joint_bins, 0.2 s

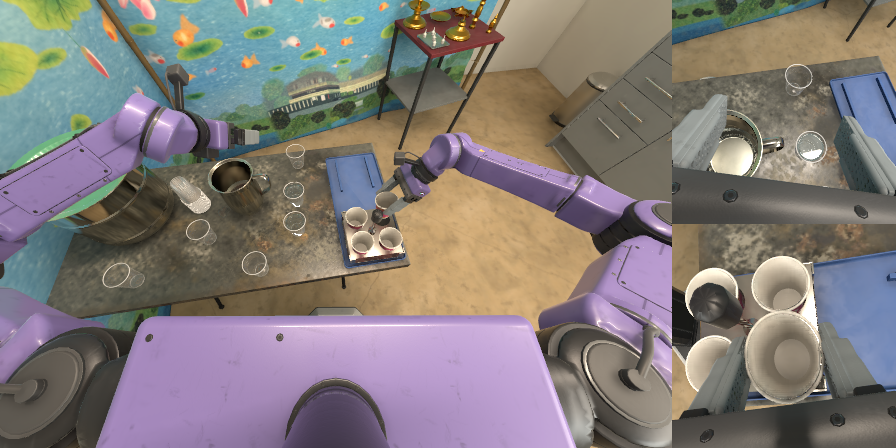R joints 80 58 84 102 97 73 -89, 464 -146 139, -15 57 -81, 98 21 -3, 59. L joints 86 76 104 130 40 75 28, 535 237 325, 73 -15 -67, -20 -98 0, 94. Torso joints 751. Base. Head 0 63. Camera 113 0 696, 45 0 -89, 0 -100 0

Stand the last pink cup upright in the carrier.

127 127 126 129 125 124 128 158 128 128 128 128 128 128 128 255 128 128 128 128 128 128
